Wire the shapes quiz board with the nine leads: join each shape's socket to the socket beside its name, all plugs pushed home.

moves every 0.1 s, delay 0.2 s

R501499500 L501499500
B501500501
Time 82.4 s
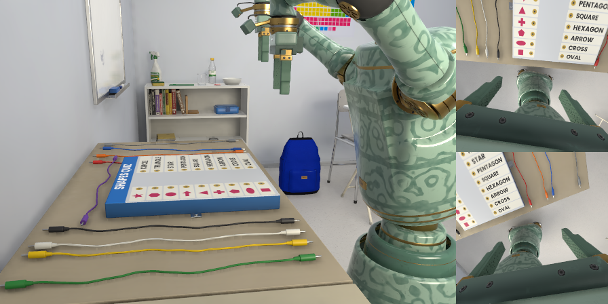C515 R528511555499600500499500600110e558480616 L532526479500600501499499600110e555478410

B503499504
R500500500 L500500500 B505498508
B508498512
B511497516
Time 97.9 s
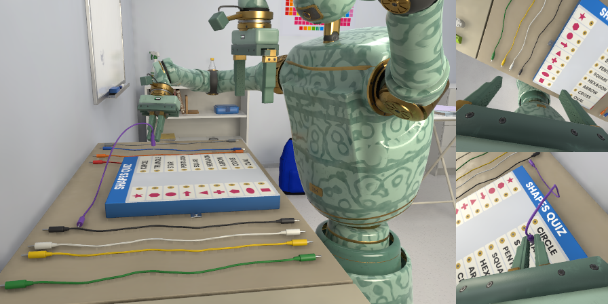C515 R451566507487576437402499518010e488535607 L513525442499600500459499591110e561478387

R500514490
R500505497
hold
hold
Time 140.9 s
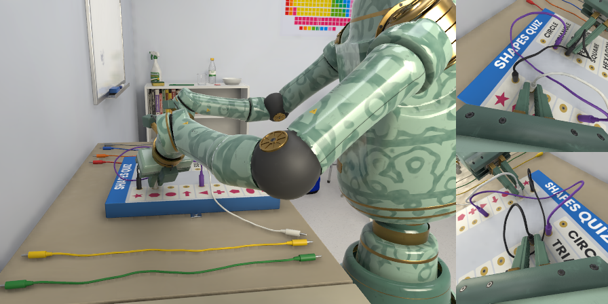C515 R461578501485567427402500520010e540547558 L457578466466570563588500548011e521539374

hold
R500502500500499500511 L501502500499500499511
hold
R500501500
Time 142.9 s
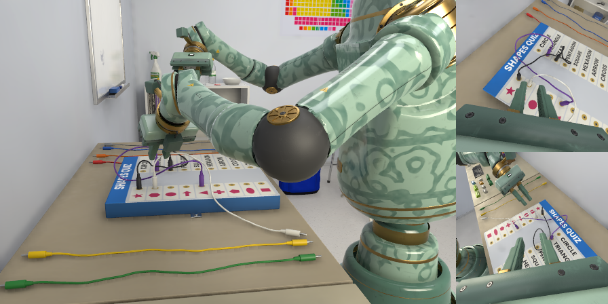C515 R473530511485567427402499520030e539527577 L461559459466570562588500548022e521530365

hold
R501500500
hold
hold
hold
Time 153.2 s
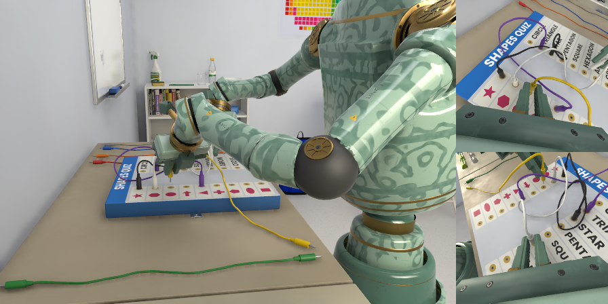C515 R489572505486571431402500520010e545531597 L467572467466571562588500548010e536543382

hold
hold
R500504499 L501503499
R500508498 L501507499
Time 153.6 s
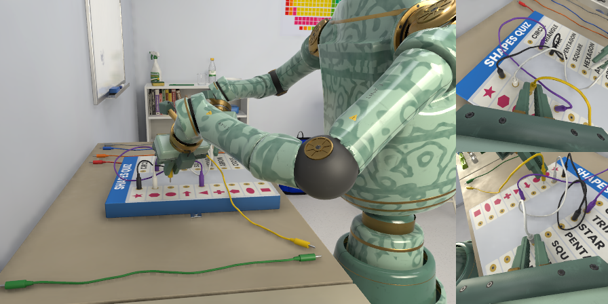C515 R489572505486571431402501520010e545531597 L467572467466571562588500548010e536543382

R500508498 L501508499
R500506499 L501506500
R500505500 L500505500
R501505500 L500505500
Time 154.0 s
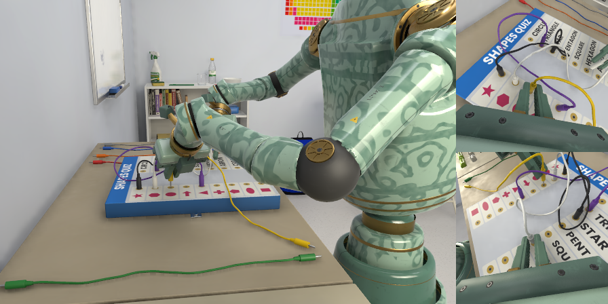C515 R489575505486571431402501520010e545533596 L467574467466571562588500548010e538544382

R501504500
R500503500500500500500
hold
hold
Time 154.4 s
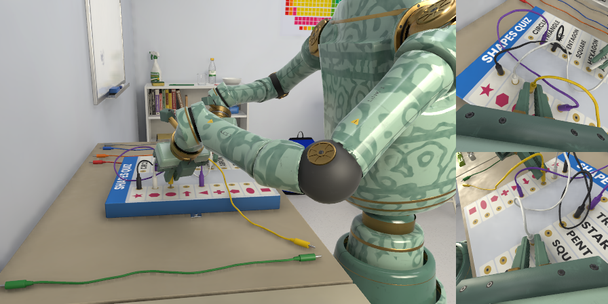C515 R489576505486571431402500520010e545533596 L467576467466570562588500548010e538544382

R500506500 L501506500
R501510500 L501511500
R501512500 L501513500
R500514500 L501513500
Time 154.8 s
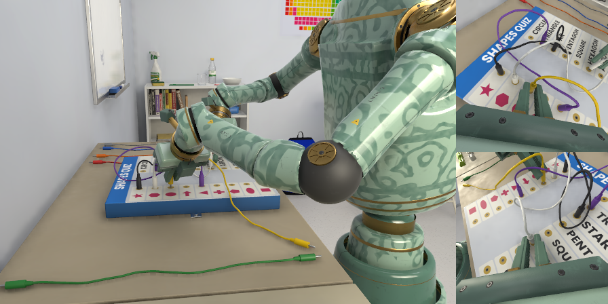C515 R489577505486570430402500520010e546534596 L467577467466570562588500548010e538545383

L500513500
L500510500
R500504500 L501504500
R500499500 L501499500
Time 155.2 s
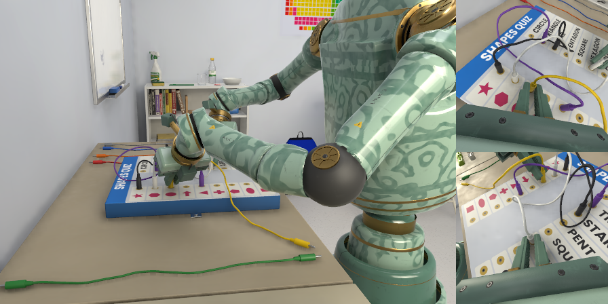C515 R489579505485569429402500520010e546535596 L467578467465569563588500548010e539546383

R500500500 L501500500
R500502500 L501502500
R500503500
hold
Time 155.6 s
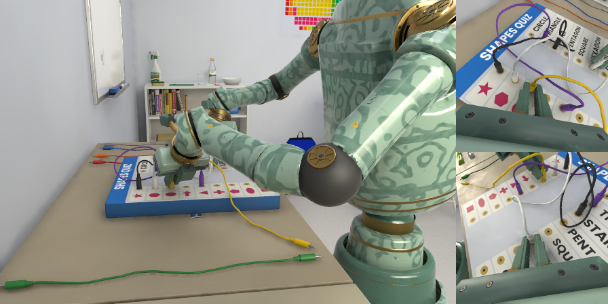C515 R489578505486570430402500520010e546535596 L467578467466571562588500548010e538545383

hold
R500503500501500500511 L501503500500501499512
hold
hold
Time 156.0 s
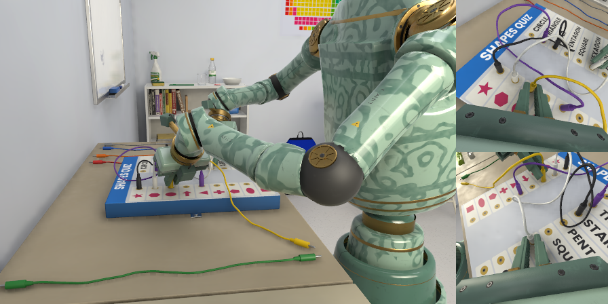C515 R489579505486571431402500520021e546535595 L467578467466570563588500548016e539545383

R501499500
R502494504 L503493495
R503487512 L506485488
R505475517 L509472484
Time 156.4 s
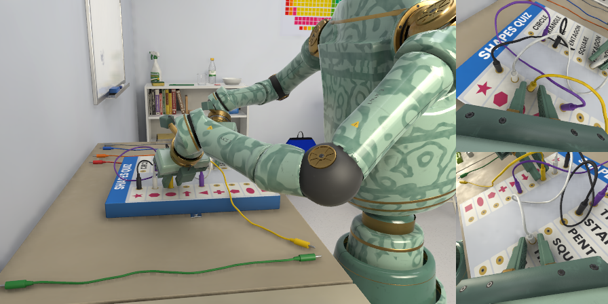C515 R489578505486571431402500520021e546534596 L467578466467571562588499548022e539545382

R506463517 L509459484
R506454514 L506449488
R505449508 L503446494500500500500
R504448504499500500508 L500454499500500500508
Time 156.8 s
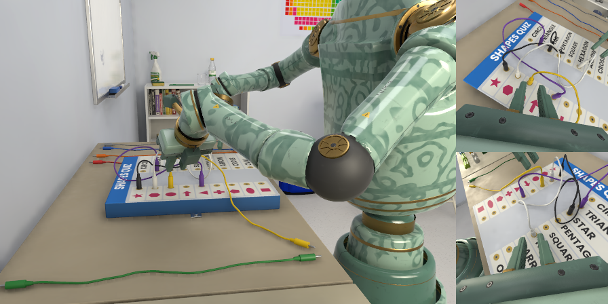C515 R491563512486571431402500520021e548520603 L471561460466570562588500548022e538538373

R504447502 L499464502
R505447500 L499477503500500500500
R507451500500499500500 L500490501
R512464500
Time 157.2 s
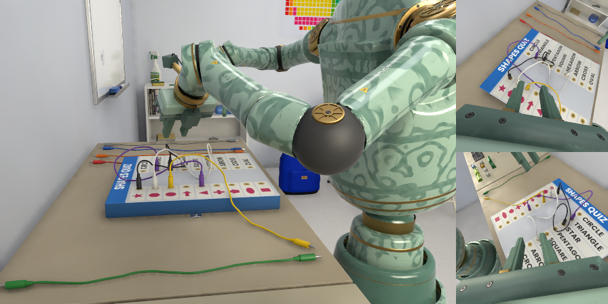C515 R493540514486571431402500520029e548508606 L471545460466571562588500548030e533529372

R518482500
R517494500
R509499500
hold
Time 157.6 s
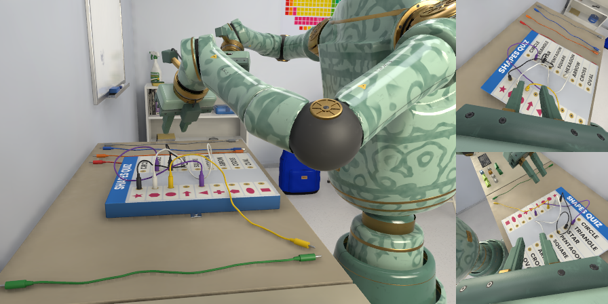C515 R500530514486571431402500520029e552499608 L471544460466571562588500548030e533529372

hold
hold
B500504500
B499515500
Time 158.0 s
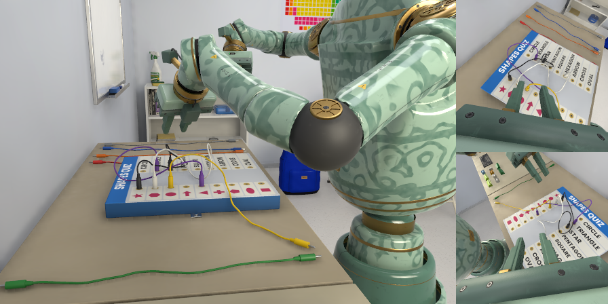C515 R500530514486571431402500519029e553498608 L471545460466571562588500548030e533529372

B499527500
B499531500
B499524500
B500511499
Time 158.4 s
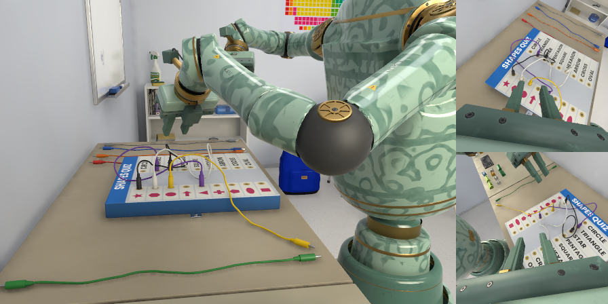C515 R502530504486571431402500519029e554498599 L472545450466570562588500548030e535529362

hold
hold
hold
hold
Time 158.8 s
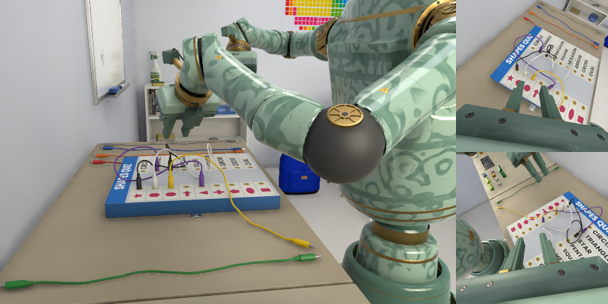C515 R502530502486571431402500519029e555499596 L473545448466571562588500548030e535529360

hold
hold
hold
hold
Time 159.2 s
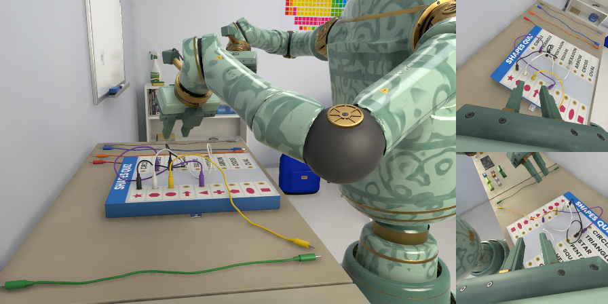C515 R503530502486571431402500519029e555499596 L473545448466571562588500548030e535529360

R505500486503500499500 L491500488496505499500
R508500472506501498500 L482500477492510497500
R499500462510503497500 L477500471489513495500
R491499455514504497500 L475500468487517495500
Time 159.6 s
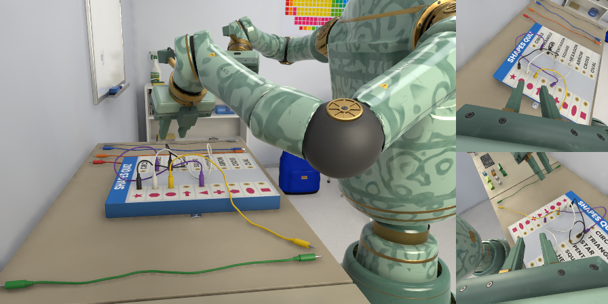C515 R505530496487574434402501520029e547509592 L469545443472575560591500541030e533525360

R493499450516505497500 L476499468485519496500
R501499446517507496500 L479498469483520497500
R512498447517510495500 L485498471482520499500
R522498450518512494500 L491499472482520500500
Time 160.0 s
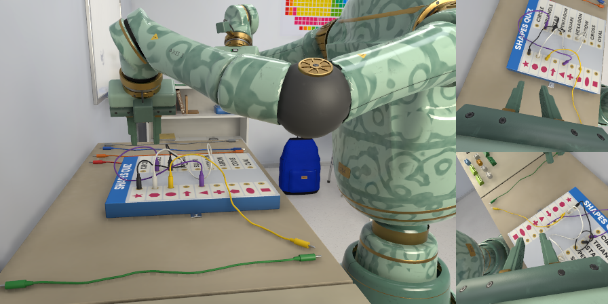C515 R503530474487588453404501528029e513513565 L459545429494588547599500514030e524513368

R531498459517515493500 L497499472482520501500
R536499468517517492500 L500499472482520503500
R533503475516518491500e492460441 L500500474483520504500
R528507477514519490500 L497502474483520505500
